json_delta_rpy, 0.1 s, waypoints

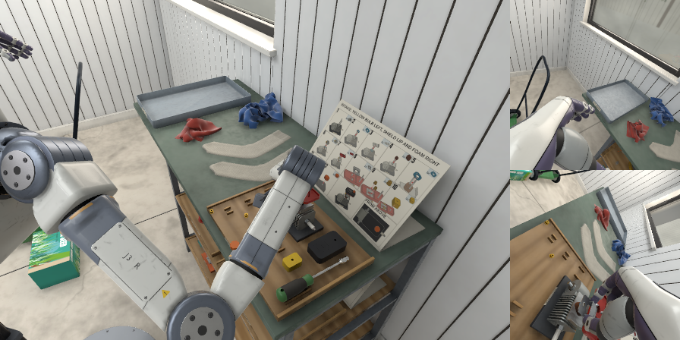R 367 -585 186, 27 -29 -92, 73 69 0, 10, tips 15 30 124, 15 64 126, 6 45 63, -10 42 56, -22 41 51. L 518 273 437, 25 -72 -64, -91 -41 11, 96, tips 15 12 123, 21 -106 124, 4 -106 125, -13 -107 122, -28 -104 102. Camera -219 -630 739, 75 18 -63, 23 -97 0

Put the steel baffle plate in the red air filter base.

{"right": {"position": {"x": 54.5, "y": -15.4, "z": 22.2}, "rotation": {"roll": -0.6, "pitch": -0.4, "yaw": 0.2}, "grip": 0.00, "thumb": {"thumb_x": 0.1, "thumb_y": 10.1, "thumb_z": -2.8}, "index": {"index_x": 1.1, "index_y": -9.3, "index_z": -2.4}, "middle": {"middle_x": 0.0, "middle_y": 0.0, "middle_z": -0.1}, "ring": {"ring_x": -0.1, "ring_y": 0.2, "ring_z": -0.1}, "little": {"little_x": 0.4, "little_y": 0.0, "little_z": -0.2}}, "left": {"position": {"x": 0.6, "y": -0.5, "z": 0.1}, "rotation": {"roll": 0.0, "pitch": 0.0, "yaw": 0.3}}}
